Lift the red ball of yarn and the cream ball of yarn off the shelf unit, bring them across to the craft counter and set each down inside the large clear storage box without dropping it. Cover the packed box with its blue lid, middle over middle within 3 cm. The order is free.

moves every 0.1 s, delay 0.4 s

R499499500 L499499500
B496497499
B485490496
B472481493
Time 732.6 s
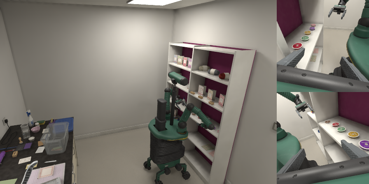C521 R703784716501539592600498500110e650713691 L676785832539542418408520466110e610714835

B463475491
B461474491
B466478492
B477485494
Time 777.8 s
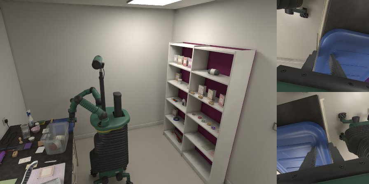C521 R266801772497594465594514531038e334708827 L281801727477594527406486469038e336681670

hold
R502498500500500500493 L502499499500500500493
hold
R501499499500499500493 L501499499500500500493
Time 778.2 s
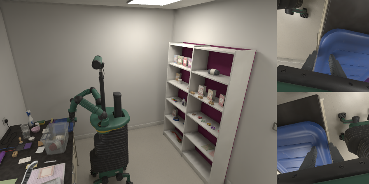C521 R266801772498594465594514531038e334708827 L281801726478594527406487469038e336680670

L501499500500500500493
R500499499500500500493 L501499500
L500499499500500500493
R500499499500500500493
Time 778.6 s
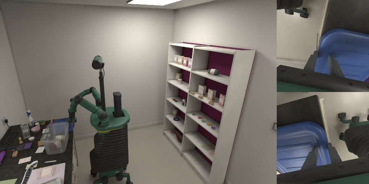C521 R266801773498594465594514531031e334708827 L281801726478594527406487469031e336680670

L500500499500500501493
R500499500500500500493
L501500499500500500493
L501499499
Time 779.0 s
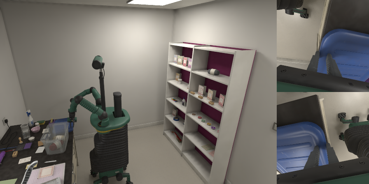C521 R266800772498594465594514531022e334708827 L282800726478594526406487469022e337680670

R501492500 L501492500
R502481500 L502482500
R503466500 L503467500
R505454500 L505454500
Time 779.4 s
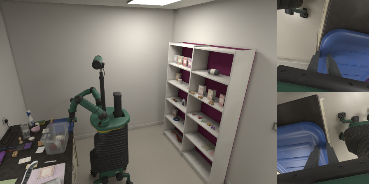C521 R266800772498593465594513531022e334708827 L282800726477594527406486469022e337680670

R506447500e514478498 L507446500
R506444500e513479497 L506444500
R505444501e512480496 L505444501
R504444501e510480494 L504444501
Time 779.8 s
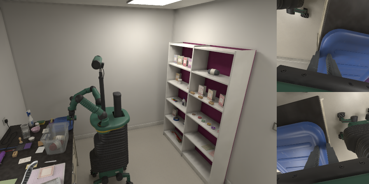C521 R267791773499594465594513531022e336704827 L282791727478594526406487468022e340677668

R505445498e509480492 L505445498
R507445493e508479490 L507446493
R510450482500500501500e507480489 L509451482500501501500
R512458469 L511458469
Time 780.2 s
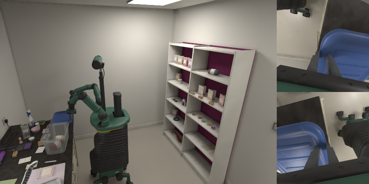C521 R269768773498594465594513531022e342694825 L284768727478594526406487468022e350667664

R514471458499501501500 L513470457499501501500
R516483450 L513483449499502501500
R516492447499500501500 L513493446499502501500
R516497446498500501500 L513497445498501501500
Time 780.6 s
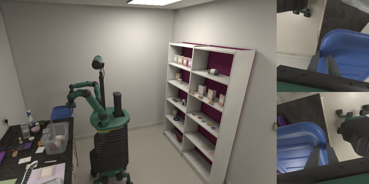C521 R271747768497593465594514530022e346684821 L287746722478594526406486469022e361660661

R516499446 L513499445498501501500
R516499446498500501500 L513499445498501501500
R516499446498501501500 L513499445498501501500
R517499446 L514499444498501502500
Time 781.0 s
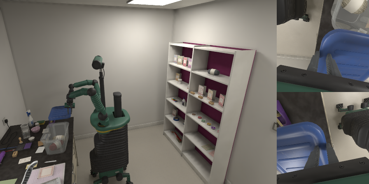C521 R277741747496593464595515528022e347677814 L291740701477594526405485471022e376654658

R517499445499500501500 L514500444498501502500
R516499445498500501500 L513500444498501501500
R516500445498500501500 L513500444498501501500
R516500445498501501500 L513499444
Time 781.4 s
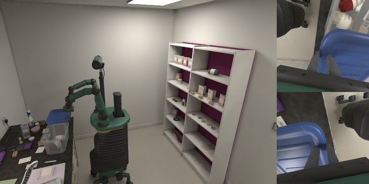C521 R283742724494592462595517526022e343671806 L296740678477594525405484473022e386652661

R516499446498501502500 L513499445499501501500
R516499446 L513500445499501502500
R515502449498500501500 L512503448498501502500e501504474
R514505454498500501500 L511506453e501505472
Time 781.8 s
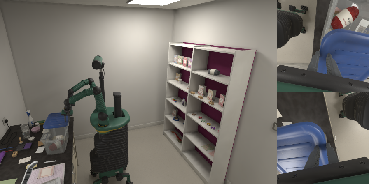C521 R289742701493592461595518524022e338665792 L301740654476594524405482476022e389651661

R510510469 L508511468
R505514486 L504515485
R502511498499499501500 L501512497
hold
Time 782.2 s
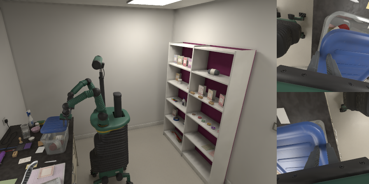C521 R295744676491591460596519521022e334661772 L306741629476594523404480478022e389653650

hold
hold
R502504501 L501507500500500501500
R503511500 L502514499
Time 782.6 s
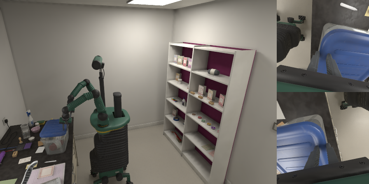C521 R296749672490591460596520521022e333661768 L307746625476594523404480478022e388654646

R501512499 L502514499
R499509499 L500510498
R498504497 L497505497
R497501495 L496502494
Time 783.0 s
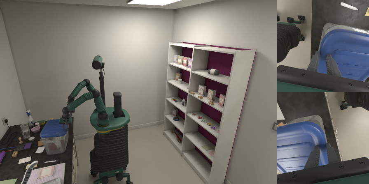C521 R297751672490591459596520521022e332661768 L308748625475594523404480479022e388654645

R497499494 L497499494
R498498494 L499499494
R499498496500499500500 L500500496501499500500
R500499498501499499500 L500503498502500499500
